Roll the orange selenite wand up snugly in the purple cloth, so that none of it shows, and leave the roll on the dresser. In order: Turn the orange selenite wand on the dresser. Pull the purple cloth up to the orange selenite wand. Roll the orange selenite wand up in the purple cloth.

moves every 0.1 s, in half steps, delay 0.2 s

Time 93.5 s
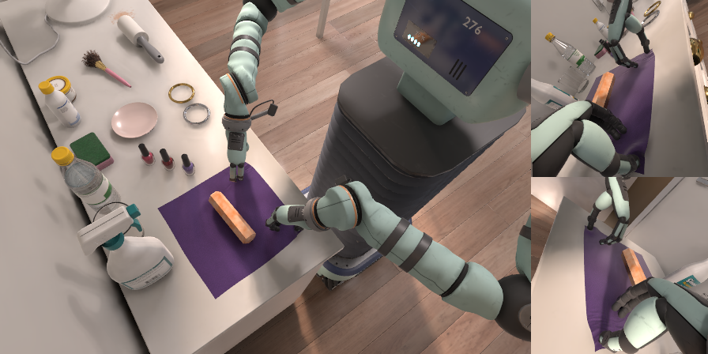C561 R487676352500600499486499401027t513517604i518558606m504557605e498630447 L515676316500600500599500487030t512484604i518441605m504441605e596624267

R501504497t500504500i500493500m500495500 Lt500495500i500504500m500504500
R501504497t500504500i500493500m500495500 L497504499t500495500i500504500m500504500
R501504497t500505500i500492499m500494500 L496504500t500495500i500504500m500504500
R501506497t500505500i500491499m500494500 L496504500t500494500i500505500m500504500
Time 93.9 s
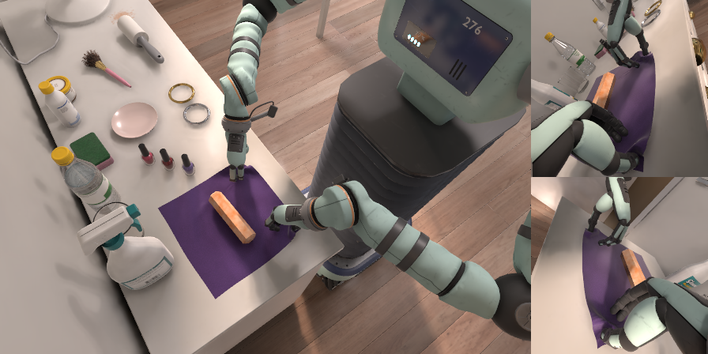C561 R487676351500600499486499401018t513521604i518552606m504552606e498630446 L514676316500600500599500487023t512481605i518446605m504445605e595624267

R501506497t500505500i500495499m500494499 L496504500t501494500i500505500m500504500
R499506498t500505500i499499499m500494500 L496506500t501494500i500505500m500505500
R499504498t500505500m500495500 Lt501494500i500505500m500505500
R499504498t500505500m500495500 L498506501t501493500i500506500m500505500
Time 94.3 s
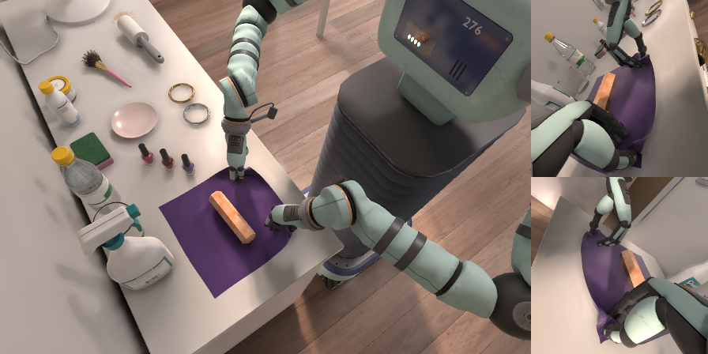C561 R487676349500600499486499401006t513527604i518546606m504544605e498630445 L513675316500600500599500487014t512477605i518451605m504450605e594624268

Rt500505500m500496500 L499504498t501493500i500506500m500505500
R500496500t500505500 L501498497t500493499i500507499m500505500
R499488498t500506500 L499488498t500493499i500507498m500505500
R495476496t500507500 L495476496t500494500m500505500
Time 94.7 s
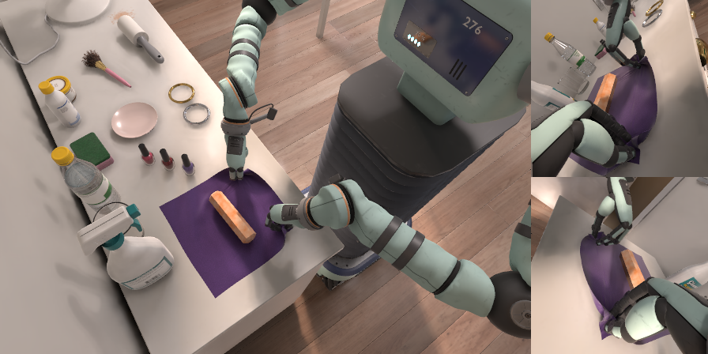C561 R487676349500600499486499401000t513531605i517546605m504540606e498630445 L512675316500600500599500487003t513471605i518455606m504456605e594624268

R495470496t500507499 L494470494t500493500
R498478497t500508498i500498500m500496498 L498478497t501490497i499507497m500504498
Rt500513495i500493498m501494497 Lt502482493i498512495m500507497
Rt501519491i499488495m501491495 Lt502476489i497516492m501508495
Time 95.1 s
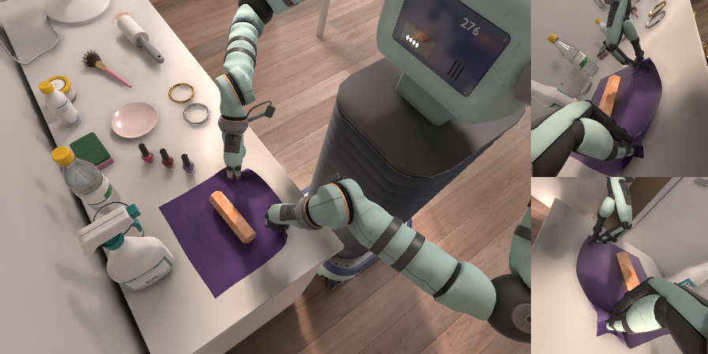C561 R486671348500600499486499401000t513534606i517547605m503541607e496628444 L511671315500600500599500487000t513469606i519459605m504460606e593621267

Rt501522490i499487494 Lt503476490m501507496
hold
Rm500491495
hold
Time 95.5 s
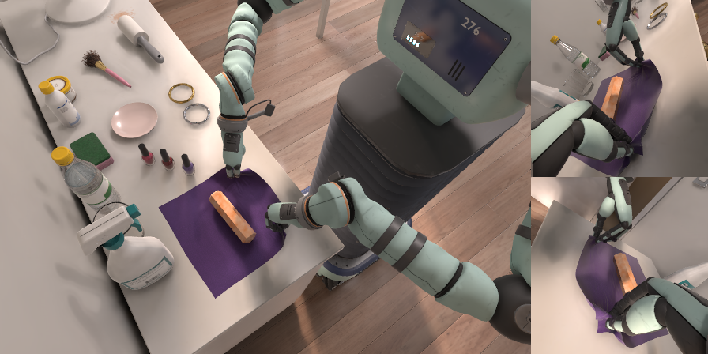C561 R486671348500600499486499401000t514535605i517546605m504540607e496628444 L511671315500600500599500487000t512469605i517459605m503463605e593621266

hold
R491482496503494493500 L495484491505506497500
R477468493507490489500 L488470479509510492500
R468464486509490488500 L479466468512510488500
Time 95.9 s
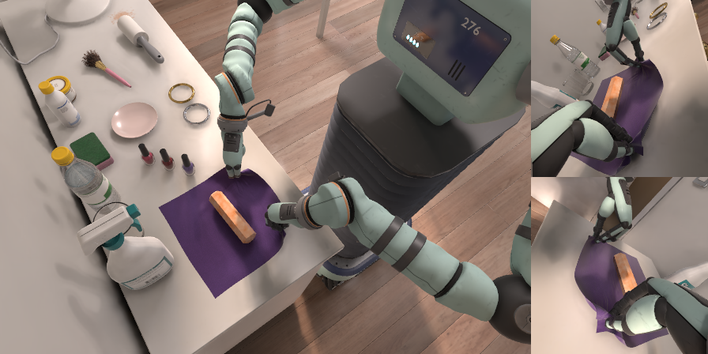C561 R486671348500600499486499401000t515535605i517546605m506541607e496628444 L511671315500600500599500487000t512469605i518459605m504462605e593621267

R464468482508490486500 L472468465512510488500
R459474478506490487500 L469474465510510489500
R457482475507490489500 L465482465510510489500
R459492471507490489500 L461492465511510491500
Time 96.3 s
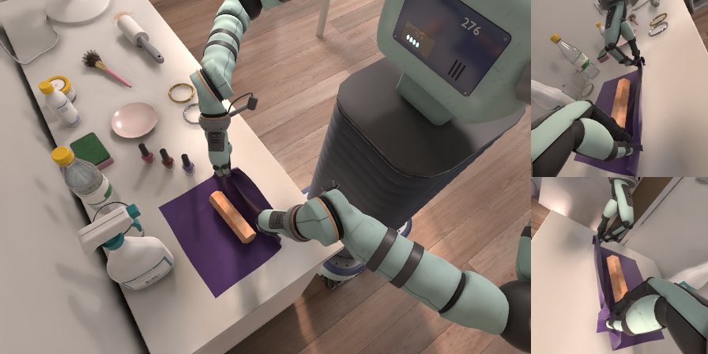C561 R478664345510599506495507400000t515535605i517546605m506541607e487619435 L506664308509599508597493478000t512469605i518459605m504462605e588610262

R458502469507490489500 L459502466511510491500
R461512470507490489500 L461512470510510489500
R465520472507490489500 L466522471508510490500
R472528480507492489500 L473528479508508490500
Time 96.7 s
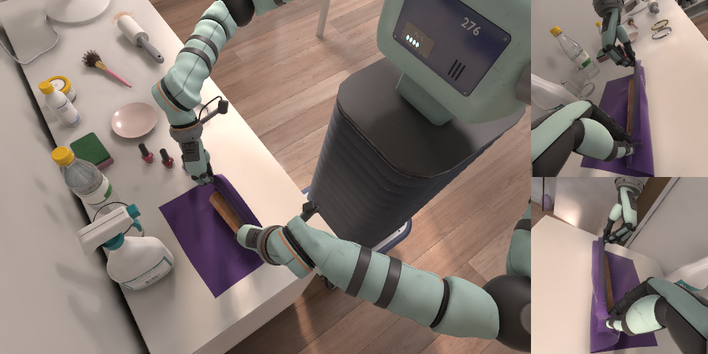C561 R468664338519597513504512401000t515535605i517546605m507541607e484616421 L497664301518597516594488470000t512468605i518459605m504462605e579609266

R479532485507492489500 L482532485508508490500
R485532490507492491500 L488532488508508493500
R491528493505492492500 L492528491508508493500
R496516498504496495500 L498516497
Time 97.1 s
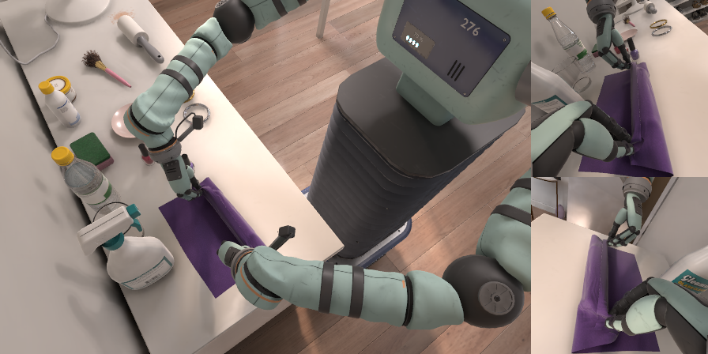C561 R463671334528594520512517402000t515535605i517546605m507541607e486615406 L491671296526594521591483462000t512468605i518459605m504462605e571612274

hold
hold
hold
hold
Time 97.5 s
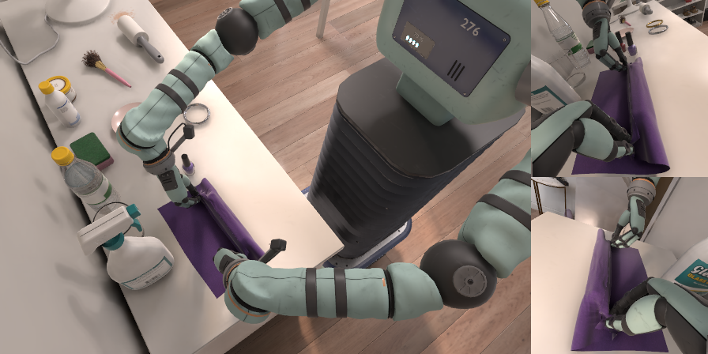C561 R462674333531593523516519403000t515535605i517546605m507541607e487614401 L490674296529593523589482459000t512468605i518459605m504462605e569612277

hold
Rt500520491i499489495m498491494 Lt502478491i498514494m500505497
Rt499506497i500500499m497502498 Lt501491496i500501499m499494500
Rt498484500i500516501m497517500 Lt500513500i500481502m499479502
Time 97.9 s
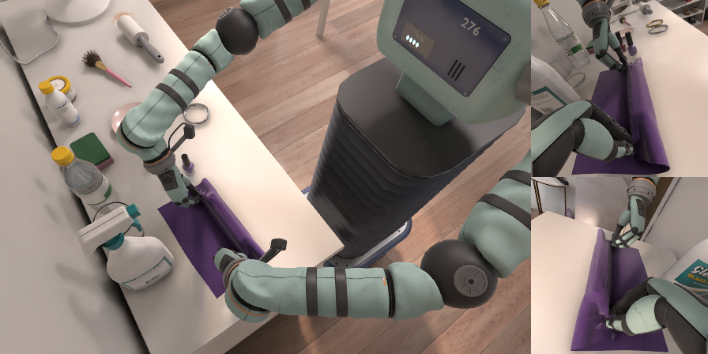C561 R462674333530593523516519403000t515535605i517546605m507541607e487614401 L490674296529593523589482459000t512468605i518459605m504462605e569612277

Rt497472500i500521501m498529499 Lt500525500i500470501m499471501
Rt498470500i500523500m499523499 Lt500527500i499476500m500477500
Rt499482499i500514499m499514499 Lt500517499i499484498m500483499
Rt500493499i500506499m499513499 Lt500507499m500483499
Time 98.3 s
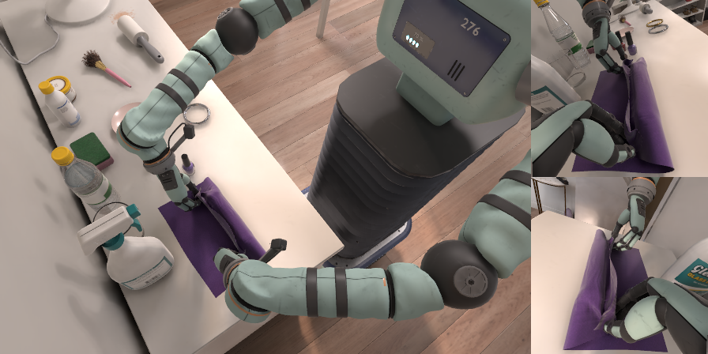C561 R462674333530593523516519403031t513518605i518563606m504560606e487614401 L490674296529593523589482459030t512483606i518437607m503442606e569612276

R503498501m499511500 L501500502i500497499m500485499
Rm499511500 Lm500487500
Rm499508500 Lm499490500
hold
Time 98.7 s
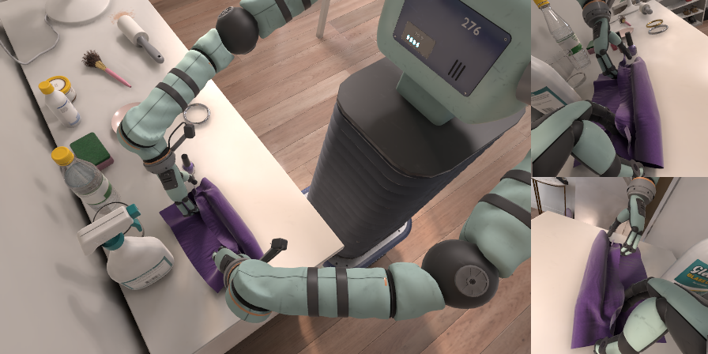C561 R462674333530593523515519403053t513506604i518572605m504572604e487614401 L491674296529593523590482459053t512494604i518428605m504428604e569612277

Lm499493501
R503496501498502501500m499504501 L501496502500498500500
R504486500495510503500 L500486504499490505500m499495502
R509472499489520504500m499502501 L503472510498480513500
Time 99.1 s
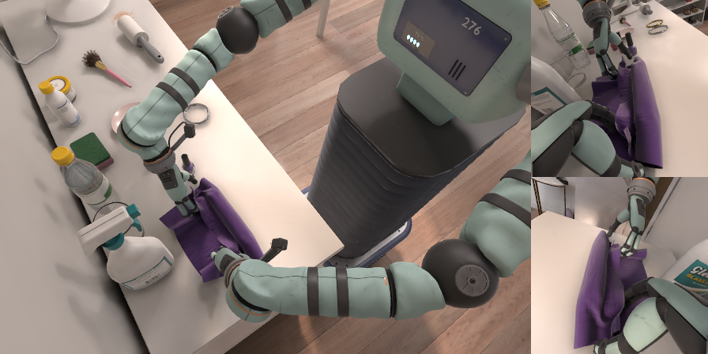C561 R462674333530593522515518403055t513506604i518572605m503574604e487614401 L491674296529593523590482459055t512494604i518428605m504425603e569612277

R519456500481532507500m500496500 L506456517498470520500m500504501
R529450501474542511500m501495500 L508450525498460527500t500496500i500503500m500501500
R533460501469548511500m501495500 L511462531496452533500t501488500i500508500m500503500
R535476500465554512500e531544582 L510478536498446536500t501500500i500499500m500503500
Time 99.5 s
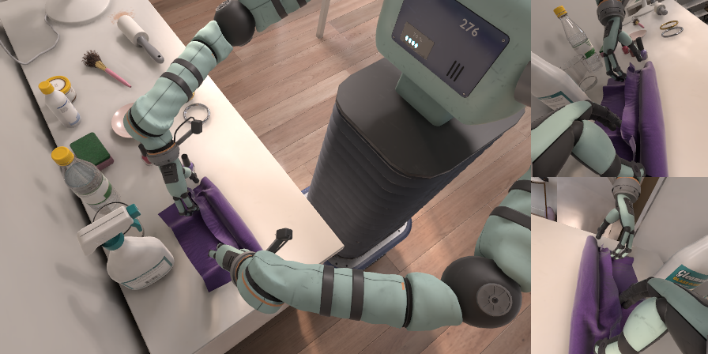C561 R464668332528596507496508400055t513506604i518572605m503576605e486618420 L490667298514596525597492477056t512494604i518428605m503422605e579611267

R537488496463556513500e552564567 L508488540499446538500t500504500i500497500m500505500
R538494493463556513500e574582546 L505492539498444539500
R535498493463554513500e598598523 L503498533497444537500
R529504494468550512500 L503504528497448534500t500501500
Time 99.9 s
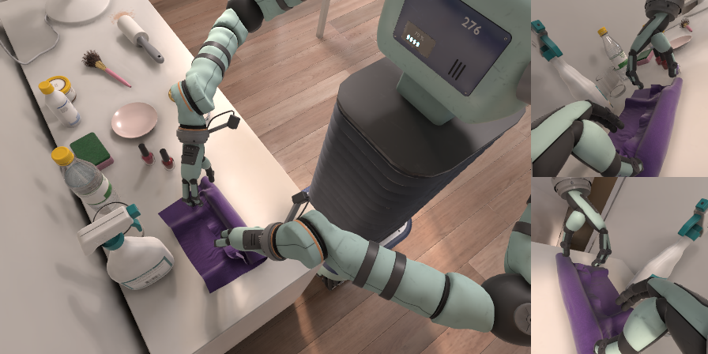C561 R471663331514595473458481411053t513506604i518572605m503572605e496631435 L491663306478595521597519516052t513492605i518429605m503426605e591625270

R523516496474544511500 L502516522496456528500
R515528493479534508500 L499528514496466521500
R506538494485524507500 L496538505498476515500
R500538496491518505500 L495538499497484511500
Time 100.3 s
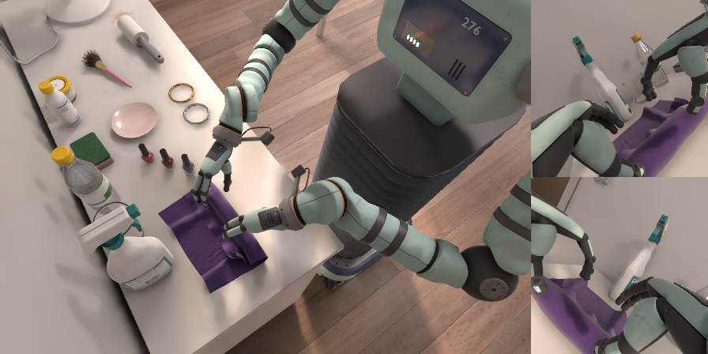C561 R476665329494587451434460437053t513506604i518572605m503572605e520649433 L490665311451587507579540546053t513493605i518428605m503427605e598644289

R501522497 L499522498
hold
L503498501500498500500
hold
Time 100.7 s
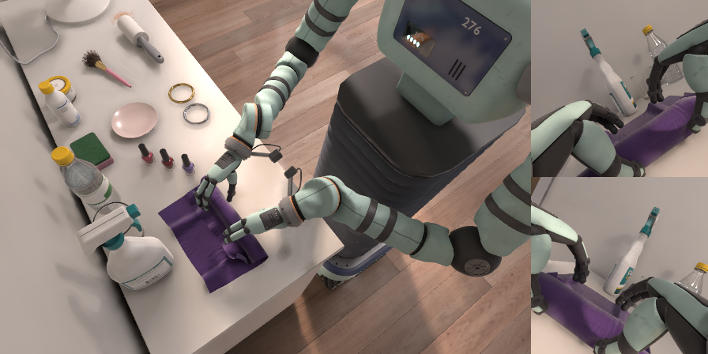C561 R476671328486584447429455446054t513506604i518572605m503572605e528652431 L489671311445584502571546553053t513493605i518428605m503427605e599647294

hold
R500498500 L501498502t500496500i500504500m500504500
R502498499499500498500 L503500501t500491500i500510500m500510500
L504500502t500489500i500512500m500512500
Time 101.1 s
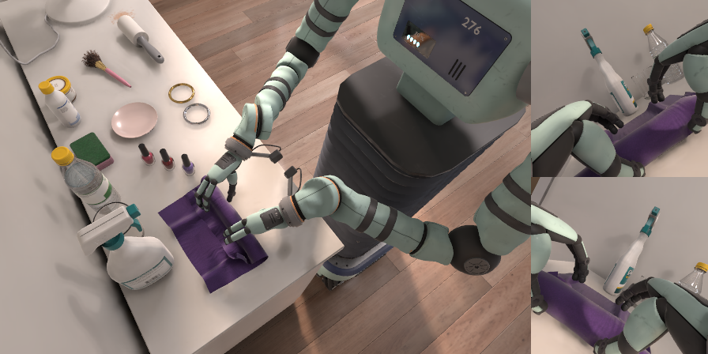C561 R476671328486584447429455446054t513506604i518572605m503572605e528652431 L489671311445584501571545554052t513493605i518429605m503428605e599647295

R504498502 L505500504t500489500i500512500m500512500
R505496504 L505500504t500489500i500510500m500511500
R505494504 L507500503t500491500i500505500m500506500
R504492502 Lt500498499i500503499m501503499
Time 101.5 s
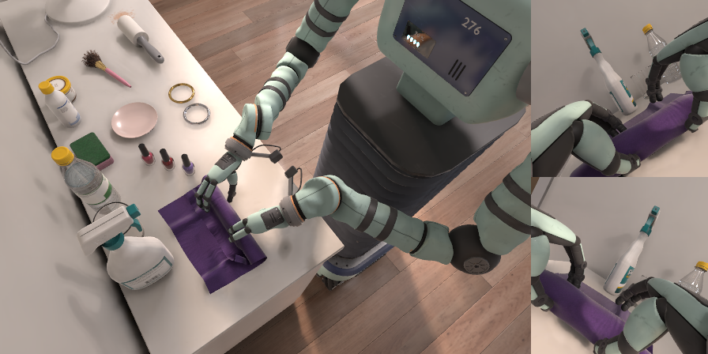C561 R476671328487584447428455447054t513506604i518572605m503572605e528653431 L490672312445584501571546554031t513484605i518441606m503440606e599648295

R504492502 L503502501502500496500t500490498i500509498m501507498
R503494501 L499500498513500483500t501483496i500513497m501509497e480488486
R499496498 L494498494526500466500t501479495i499515496m500510497
R495500496 L488498491537500452500t501480495i499515496
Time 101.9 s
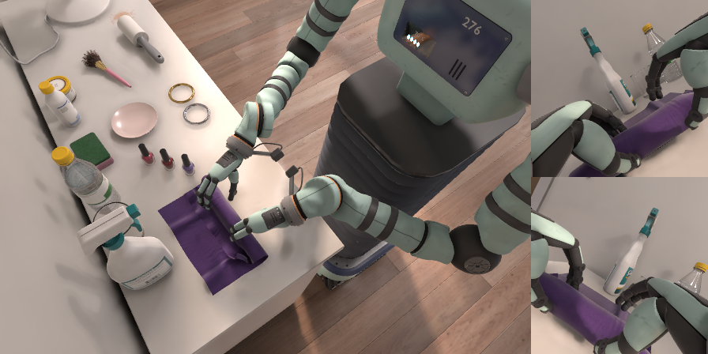C561 R477670328487584447428455447054t513506604i518572605m503572605e528653431 L490672312450586505573539556030t513483605i518441606m504441606e598647294

R494502494 L484500489541500445500
R494502494 L486502488543502439500e423456488
R492502495 L488506491544502441500e419450493
R492500495 L489508493540500446500
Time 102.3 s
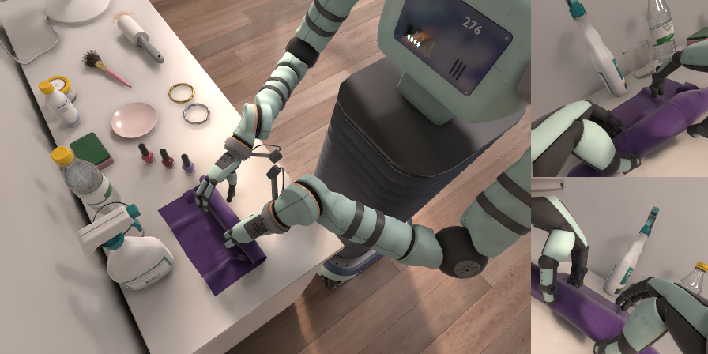C561 R476671327487584447429455447054t513506604i518572605m503572605e527652430 L488672310486594532579492560029t514483605i518443605m503442606e584639292

R495498496 L492508495533500457500e436452501
L497504499518500475500e464468498
hold
hold
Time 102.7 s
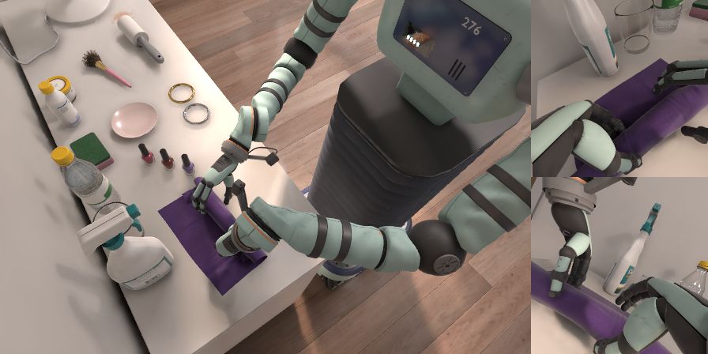C561 R474671326487584447428455447054t513506604i518572605m503572605e526652429 L486672309513584553571455554028t515484605i518444605m503443606e572630291

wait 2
L503500501
Rt500506500i500494500m500494500 Lt499482496i500510497m500506498
Rt500512500i500488500m500489500 Lt499492498i500500499m500497499
R503500501t500512500i500488500m500488500 L505496501496500505500t498505500i500488500m500488500
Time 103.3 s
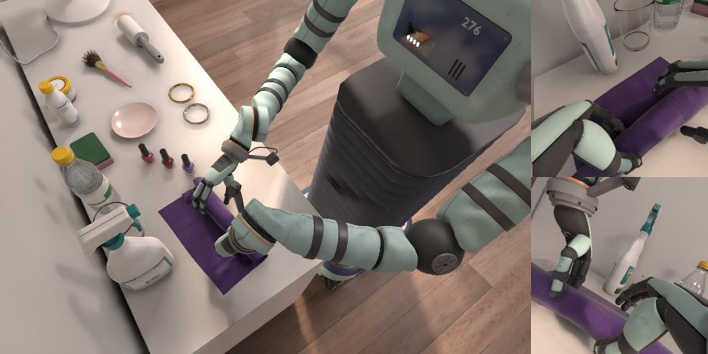C561 R474671326487584447428455447053t513506604i518572605m503572605e526652429 L486672309514584553571454554028t515484605i518444605m503443606e572630291

R502500499499498503500t500511500i500488500m500488500 L507494503491500512500t498510500i500485500m500486500
R502500499t500510500i500495500m500495500 L507492503486500520500t498512500i500486500m500488500
Rt500501500i500495500m500494500 L507492503480500526500t499507500i500494500m500494500
Rt500504499i500496499m500496499 L507490503478500530500
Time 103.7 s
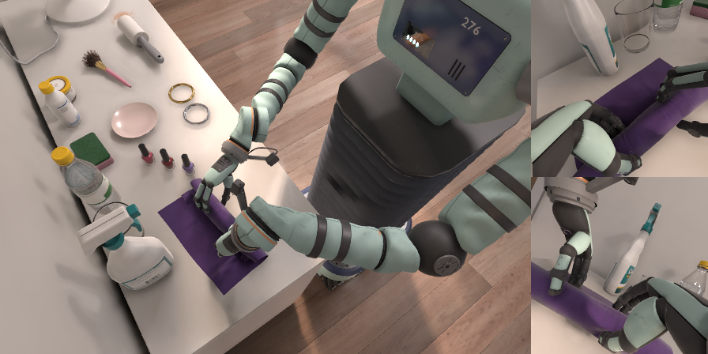C561 R474672326486584447429454446031t513516605i518559605m503561606e526652429 L487672309510586550573459555041t513487605i518434605m503433605e574631291

R502500499t501511497i500491498m500493498 L508490505477500532500
R499500498507500491500t501519496i500488497m500492497 L507492503476500533500t500499500
R495498496520500474500t501520495i499487496 L504496502474500534500
R490496492531500458500 L500498500474500534500
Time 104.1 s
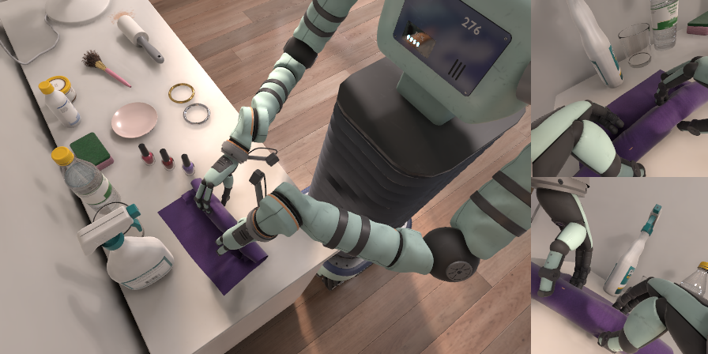C561 R474672326487584447429455446031t513515605i518558606m503560606e525651429 L487671309488593533579489560054t512494605i518427605m503428605e584638290

R488498491541500447500 L496502498474500534500
R488498491545500443500i500488497 L496504498476500533500
R489502490547500442500e433444419 L496504498476500531500e524512504
R490504492541500445500t502520496 L496502498479500527500
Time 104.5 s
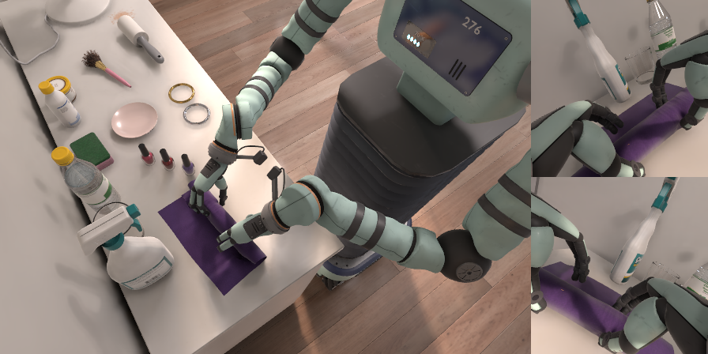C561 R472672325516594469420494440031t512515605i517557605m503559605e511644417 L486671309464592515578521559053t512493605i518428605m503428605e592643291

R491504493537498452500 L498500497484500524500
R498504497525498468500 L499500498489500516500
R502500499511500487500
hold
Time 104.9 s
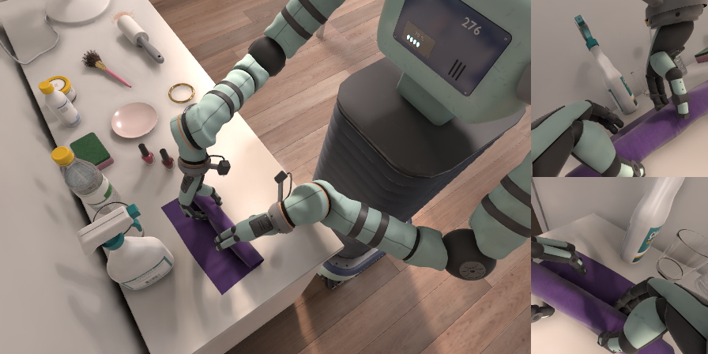C561 R471673324552585496428541444030t513515605i518557605m503559605e501633402 L485672308447585503572543554053t512493605i518428605m503428605e595645293

hold
R503496501501500502500 Lt500499500i500502500m500503500
Rt500513497i499494498m500498499 Lt500493500i500508500m500508500
R504494502493500509500t499501500i500506500m500507500 L500498500498500501500t500489500i500511500m500512500
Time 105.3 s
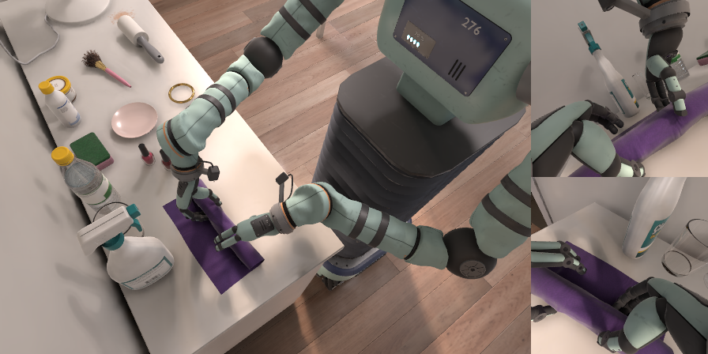C561 R471673324555584498429545446030t514515605i518557606m503558605e501632401 L484672308446584502571545554053t512493605i518428605m503428605e595645293

R505490504487500517500t499493500i500513500m500513500 Li500512500m500512500
R506490506484500524500t499490500i500513500m500513500 L501498502t500490500i500513500m500512500
R508488505479500527500 Lt500489500i500506500m500506500
R508488505476500531500m500503500 L501500502501500502500t501497499i500502499m500502499
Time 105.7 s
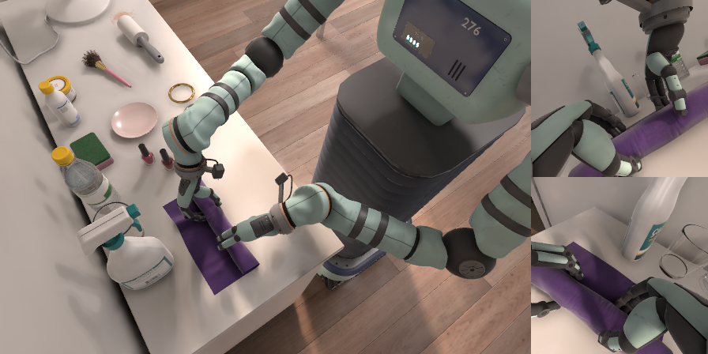C561 R471672324547588493425535444041t513513605i518566606m503567605e503636407 L484672307445584501571546554032t512485605i518440606m503440606e595645293

R506492506475500532500i500501500 L500500500503500498500t501490498i500508498m501506498
R505496504475500532500 L496498498513500483500t502483496i499513497m501509497
R503496501474500534500 L491496493524500467500t502479495i499515496m500511497
R499500498474500534500 L489496490535500453500m500510497e445462475
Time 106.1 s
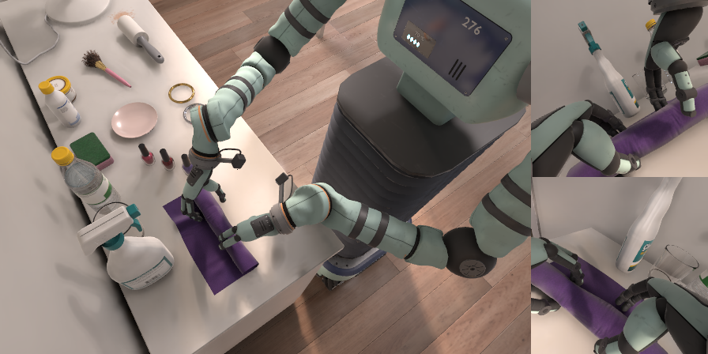C561 R472670324528594479421511440053t513507604i518572606m503572605e507641414 L484672307446584502571545554031t512485605i518442606m503441606e595645293

R496504498476500533500 L488498488541500445500e432452476
R495504496476500531500 L487500489544500441500
R495504496477500528500 L488502491544500441500
R498502497480500526500 L491504493541500447500
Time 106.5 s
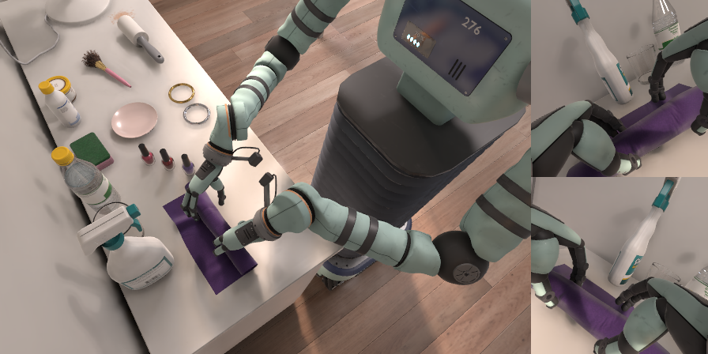C561 R470671323502591459423475441054t513506604i518572606m503572605e516647423 L482672306480594528580500561030t514485605i518442606m503442606e580635288

R499500498485500521500 L493504497533500457500
R500498500490500511500 L497502499519500477500
L501498502
L504496502500500500500
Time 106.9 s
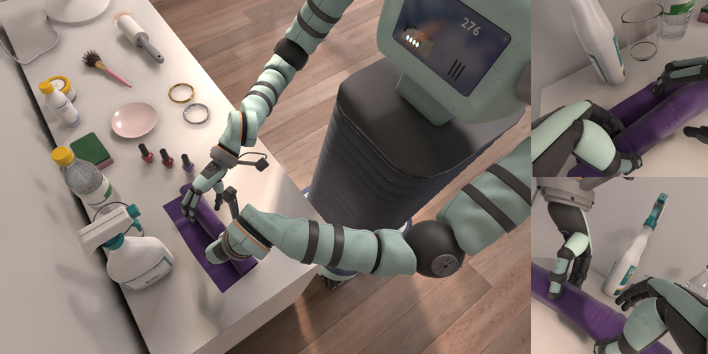C561 R469671322488585449428456445054t513506604i518572606m503572605e520650425 L481673305510585551573459555029t514485605i517443606m503443606e569626290

hold
hold
R502498499t500505500i500496500m500495500 L501496502497500499500t500480496i500513497m500507498
Rt500511500i500491500m500490500 L503496501t499489498i500504499m500499499
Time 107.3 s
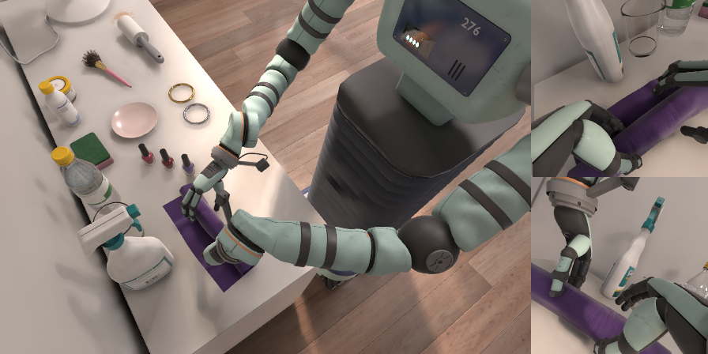C561 R469671322487584447429455446054t513506604i518572606m503572605e521650426 L481673305513584553571455554029t514485605i517443606m503444606e567625291

R500500500t500512500i500489500m500488500 L504494502493500509500t498502500i500492500m500489500
Rt500511500i500488500m500488500 L505492501487500517500t498508500i500486500m500487500
R503498501t500510500i500489500 L507488503483500522500t499511499i500487499m500487499
R503500501t500509500i500494500m501494500 L508488505479500527500t500508499m500493499
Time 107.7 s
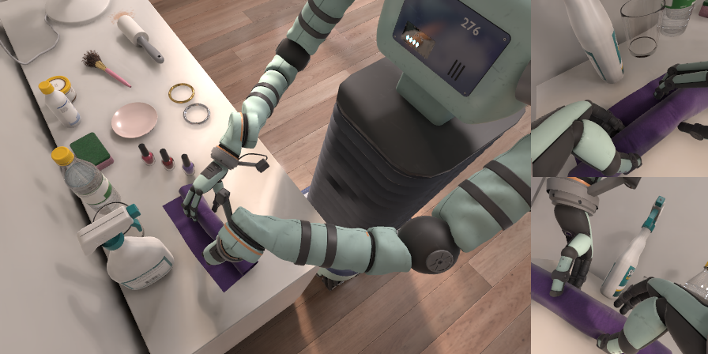C561 R469672322487584447429455446037t513514605i518565606m503564605e521650425 L481672305511585551572458555031t514484605i517440606m503440605e568626290

Rt500501499i500497499m501497499 L508490505476500531500i500497500m500497500
R500500500502500499500t501509498i500490498m501493498 L508492505477500532500t500501500
R497498495513502483500t501516496i500486497m500490497 L505494504477500535500i500501500
R493496492526502466500t501521495i499484496m500490497 L503496501474500534500
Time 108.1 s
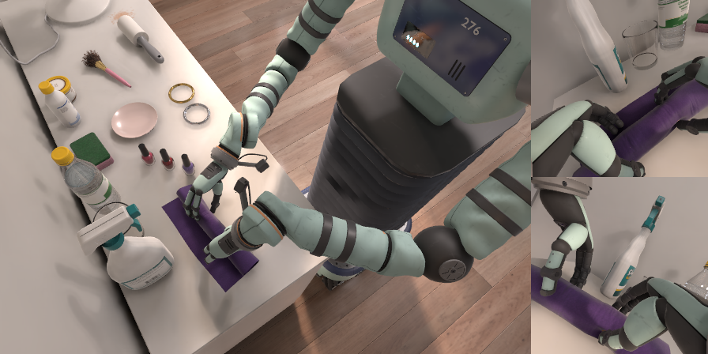C561 R469672322487584447429455446031t513516605i518559606m504561607e521650425 L482671305494593537578482560054t513494604i518427605m503428605e576632288

R490498492535500453500m500490497 L499500498474500534500
R488498491541498445500 L496502498476500533500
R488500491547498442500 L496504498476500531500e524516504
R488504491547500442500 L495504496478500530500
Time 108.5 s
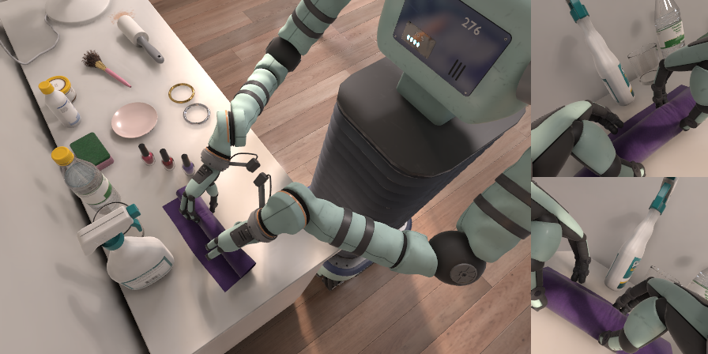C561 R467672321511593465420487441029t512516605i518557606m504559606e508642415 L481671305466593517578518560053t513494604i517428605m503428605e586639289

R490506492541500447500 L495502496480500526500
R495508496532500460500 L499500498485500521500
R502504499519500477500 L500498500
R503502501 L501498502498500504500
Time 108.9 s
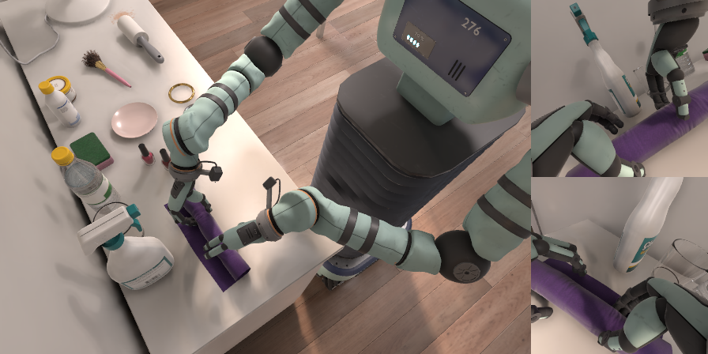C561 R466672319549587494426538444029t513516605i517556606m504557606e499628398 L479671303448586503572542555053t513494604i517428605m503428605e590642291

L501496502
hold
L502496499
hold
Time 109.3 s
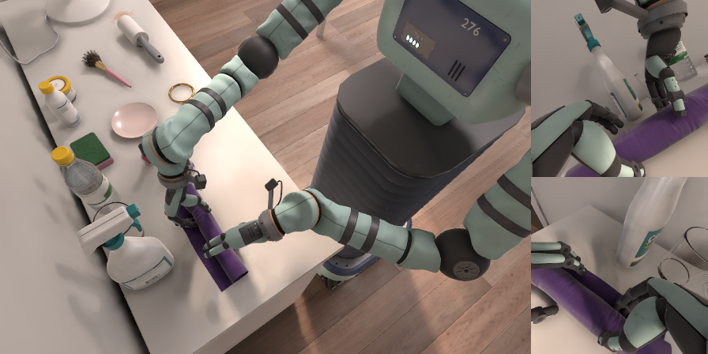C561 R466672319555584499429545446028t513516605i517556606m504557606e498627396 L479672304445584501571546554053t513494604i517428605m503428605e590643292

L502496499
L502496499
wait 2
R504500502t501521495i500487496 Lt500497500i500503500m500503500
R504498502498500501500t500514497i500494498m500498499 L500498500t500491500i500509500m500508500
R504496502492500507500t500501500i500506500m500507500 Lt500488500i500512500m500512500
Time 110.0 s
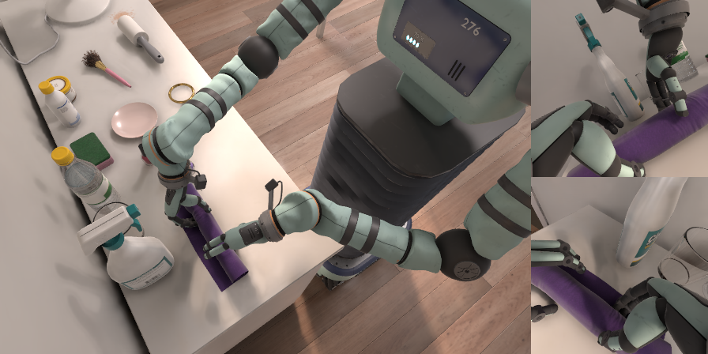C561 R466672319554584499429545446028t513516605i517556606m504557606e498627396 L479671303445584501571545554053t513494604i517428605m503428605e590642291

R505494504487500517500t500492500i500514500m500514500 L501500502t500488500i500512500m500512500
R506492506482500525500t499489499i500515499m500514499 L501500502500502500500t500489500i500511500m500512500
R506490506479500527500m500508499 L500500500t500490500i500505500m500506500
R508490505475500529500t500496500i500504500 Lt500499500m500503499
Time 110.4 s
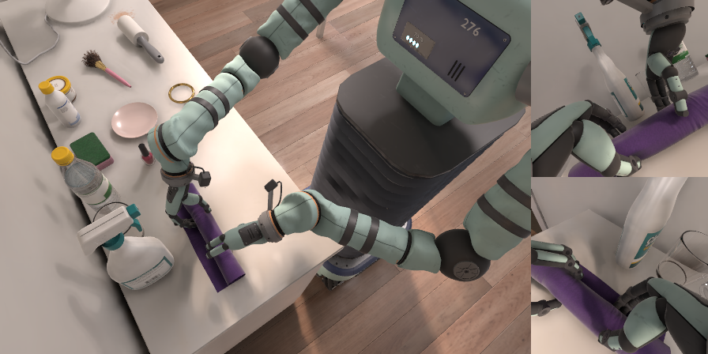C561 R466672320547588493426536444041t513513605i518566606m503567606e500632402 L479672303445584501571545554032t513484605i518440606m503439606e590642291

R508492505475500532500 L500502500503500498500t501491498i500508498m501507497
R505494504474500534500i500499500 L496500498513500483500t501484496i500512497m501510497
R503496501474500534500 L491498493524500467500t501479495i500515496m501511497
R499500498473500533500 L489498493535500453500m500510497e444452477
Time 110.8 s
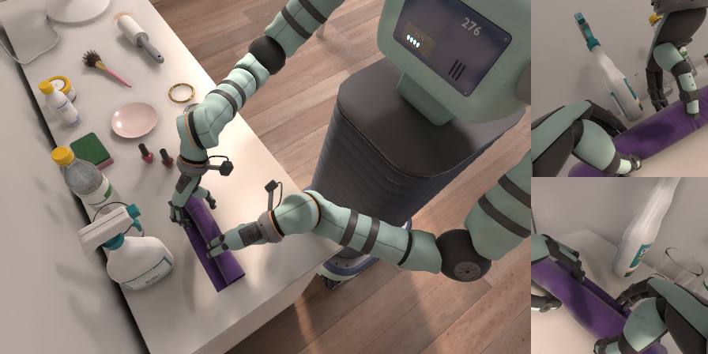C561 R467671320526594477421507440053t513507605i518573606m503572605e505640412 L478672303447585503572543554032t513485605i518441606m503440606e589641290

R496504498473500533500 L488500491540500443500e430440481
R496504498475502532500 L489504490545500438500e423438493
R496504498478502530500 L490506492546500440500
R495502496482500525500 L491506493541500447500
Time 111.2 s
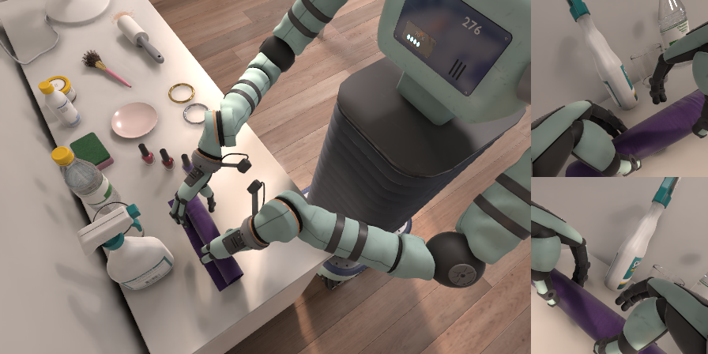C561 R465671319502591459423475441053t513507605i518572605m503572605e512645419 L477672301480594527580500560031t513485605i519442606m504441606e575629286

R498500497485498521500 L493506497531500458500
L500504500518500475500
L504500502
hold
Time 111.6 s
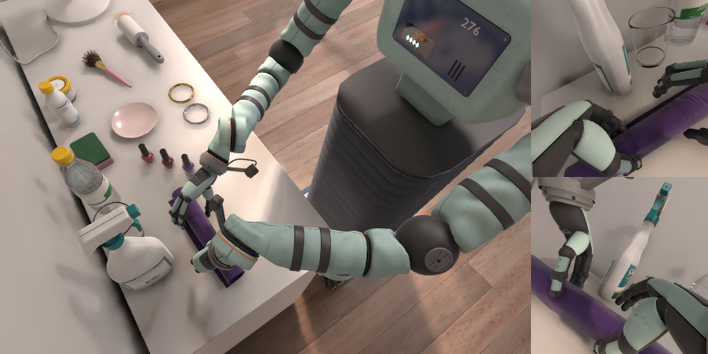C561 R464672318487584447429455446053t513507605i518572605m503572605e517648421 L475672301512585552572457554031t513486605i519443606m503442605e562619291

hold
R500498500498502501500t500502500i500497500m500497500 Li499513496
Rt500507500i500491500m500492500 L503498501t500486497i499506498m500502499
Rt500511500i500488500m500488500 L504496502494500506500t499500500i499492500m500490500
